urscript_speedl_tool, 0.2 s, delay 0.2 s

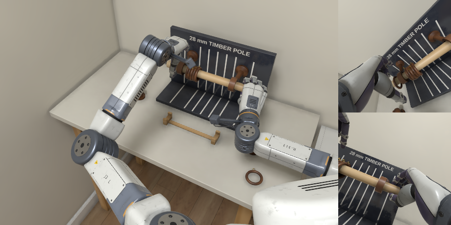R 244 686 788, 9 49 87, 28 -85 45, 21, tips 15 30 123, 21 67 125, 4 67 125, -12 62 122, -27 64 109. L 25 629 872, 6 93 36, -47 35 -81, 70, tips 15 11 123, 15 -104 124, 6 -43 74, -10 -40 66, -21 -39 59. Base. Camera 866, -1 71 70, 100 2 0

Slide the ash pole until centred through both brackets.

speedl(in_tool([0.000, 0.000, 0.000, 0.00, 0.00, 0.00]), a=5) # right
rq_move(193) # right
set_thumb([-0.010, -0.110, 0.036]) # right
set_index([0.002, 0.087, 0.025]) # right
set_middle([-0.001, 0.047, 0.014]) # right
set_ring([0.000, 0.010, 0.000]) # right
set_little([0.000, 0.008, 0.000]) # right
speedl(in_tool([0.000, 0.000, 0.000, 0.00, 0.00, 0.00]), a=5) # left
rq_move(65) # left
set_thumb([0.000, 0.000, 0.000]) # left
set_index([0.000, 0.000, 0.000]) # left
set_middle([0.000, 0.000, 0.000]) # left
set_ring([0.000, 0.000, 0.000]) # left
set_little([0.000, 0.000, 0.000]) # left
set_base([0.000, 0.000, 0.00])
